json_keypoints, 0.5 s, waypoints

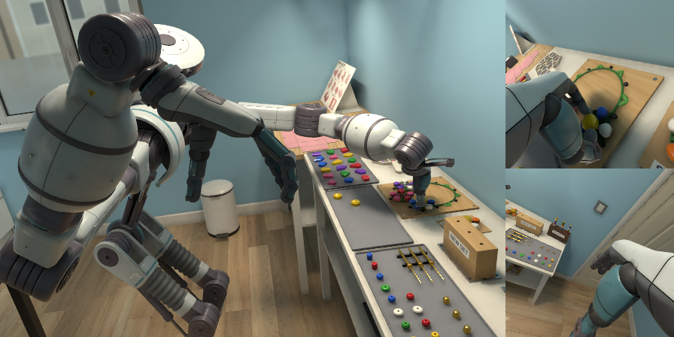R 476 -703 1299, 0 0 -100, 100 0 0, 119, tips 21 -14 152, 30 130 154, 6 130 155. L 895 18 879, 0 0 -100, -24 -97 0, 18, tips 24 -31 133, 25 -85 135, 9 -54 93. Camera 611 -1231 1546, -19 91 -37, 98 15 -13
{"right": {"points": [475.5, -703.3, 1418.9, 406.3, -703.3, 1298.8, 545.3, -703.4, 1299.1], "thumb": [21.3, -13.6, 151.9], "index": [29.9, 129.6, 153.6], "middle": [5.7, 130.3, 154.5]}, "left": {"points": [894.8, 18.5, 998.9, 890.3, -0.1, 878.9, 899.6, 36.8, 878.9], "thumb": [24.4, -30.9, 133.4], "index": [25.3, -84.6, 135.4], "middle": [8.9, -53.9, 93.0]}}

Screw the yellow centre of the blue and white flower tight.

{"right": {"points": [475.2, -702.4, 1419.6, 406.1, -702.4, 1299.4, 545.1, -702.4, 1299.8], "thumb": [21.2, -13.5, 151.9], "index": [30.0, 129.5, 153.6]}, "left": {"points": [895.0, 19.8, 996.9, 890.2, 2.9, 876.9, 898.6, 37.3, 876.9], "thumb": [24.3, -31.7, 132.6], "index": [25.1, -84.0, 134.6], "middle": [8.7, -53.9, 93.3]}}
